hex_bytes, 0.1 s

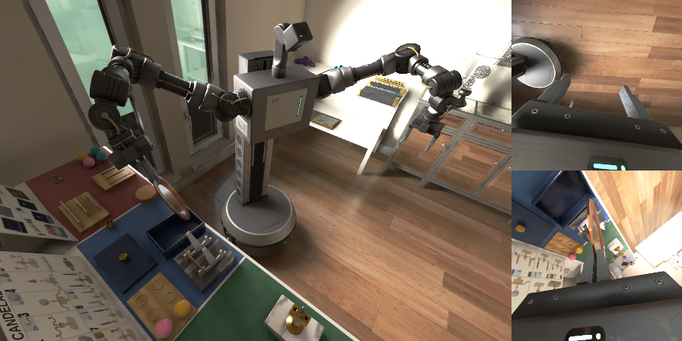R -284 510 510, 51 82 -25, 81 -36 46, 3. L 775 598 889, 0 100 0, 68 0 -73, 90. Camera 833, 3 67 74, 100 -5 0

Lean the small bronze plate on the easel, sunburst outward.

714871897819854736FFA8018008008008008002E9
